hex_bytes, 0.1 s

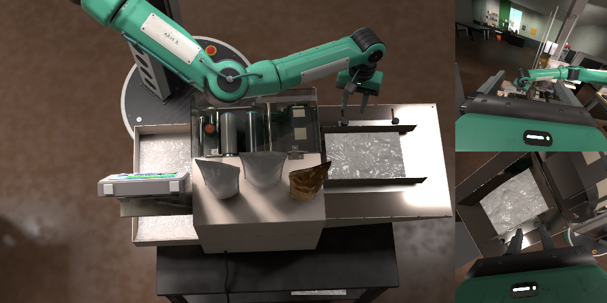R 257 1625 710, -6 93 -36, -96 4 27, 36. L 261 1276 1051, 0 7 -100, -99 -11 -1, 110. Camera 2668, -5 94 34, 100 5 0

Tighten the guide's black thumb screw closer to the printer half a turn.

81B7E57A483E887766A41800800800800800800000
